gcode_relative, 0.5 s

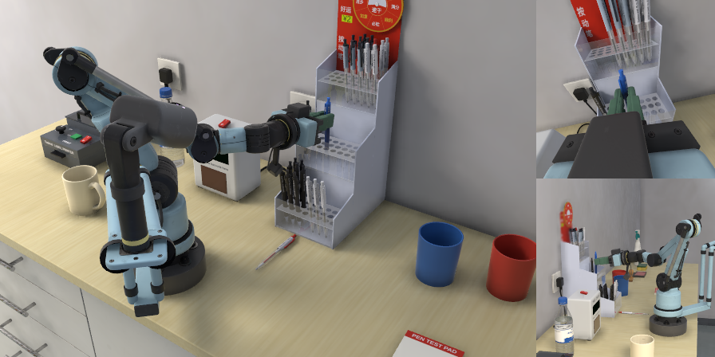R 353 133 1148, 76 63 -17, 64 -77 0, 11. Camera 66 -976 1669, 13 86 -50, 99 -16 -2

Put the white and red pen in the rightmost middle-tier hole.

G91 G1 X-0.1 Y0.0 Z-12.1 A0.0 B0.0 C0.0 S0.0
